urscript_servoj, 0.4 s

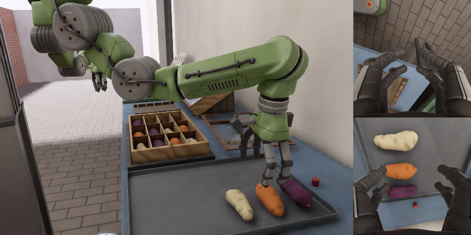R joints 43 27 9 68 136 138 11, 459 -509 100, 3 15 -99, 25 96 15, 89, tips 18 -53 147, 18 53 147, -18 52 147, -18 -53 147. L joints 60 -11 48 76 118 151 -26, 276 539 142, 0 0 -100, -12 99 0, 19, tips 19 17 146, 18 -17 146, -18 -17 146, -18 16 147. Torso joints 792. Base. Camera 54 -891 398, 42 86 -31, 89 -45 -4
servoj([0.7571, 0.4698, 0.1513, 1.1813, 2.3692, 2.4028, 0.1937]) # right
rq_move(74) # right
set_thumb([0.018, -0.053, 0.147]) # right
set_index([0.018, 0.053, 0.147]) # right
set_middle([-0.018, 0.052, 0.147]) # right
set_ring([-0.018, -0.053, 0.147]) # right
servoj([1.0555, -0.1870, 0.8455, 1.3272, 2.0572, 2.6316, -0.4552]) # left
rq_move(218) # left
set_thumb([0.019, 0.017, 0.146]) # left
set_index([0.018, -0.017, 0.146]) # left
set_middle([-0.018, -0.017, 0.146]) # left
set_ring([-0.018, 0.016, 0.147]) # left
set_torso([0.792])
set_base([0.000, 0.000, 0.0000])

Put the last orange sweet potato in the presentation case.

servoj([0.7894, 0.5922, 0.0413, 1.0379, 2.5223, 2.1737, 0.3030]) # right
set_middle([-0.018, 0.053, 0.147]) # right
servoj([1.0552, -0.1867, 0.8447, 1.3277, 2.0571, 2.6306, -0.4544]) # left
set_ring([-0.018, 0.017, 0.147]) # left
set_base([0.000, 0.000, -0.0002])
